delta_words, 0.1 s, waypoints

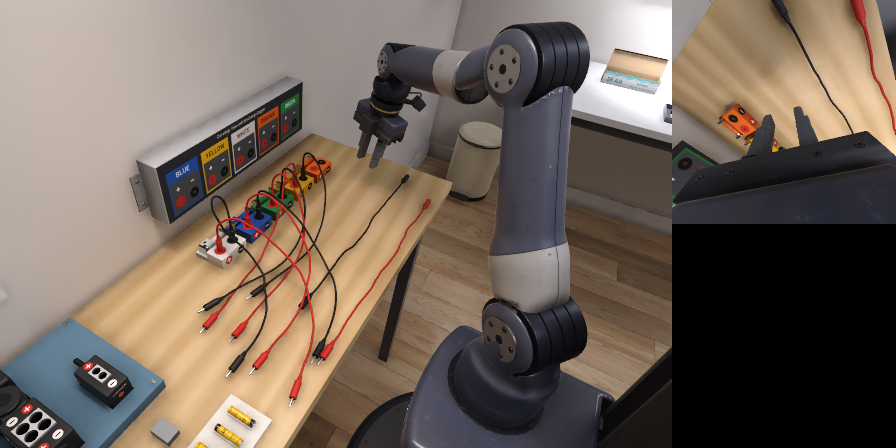R 109 521 833, -15 99 3, 65 13 -75, 30. Base. Camera 625, 4 66 75, 100 -7 0

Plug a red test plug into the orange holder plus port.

R right 41 up 1 near 11 tipaway 8 ccw 4 tipright 9 B500500500
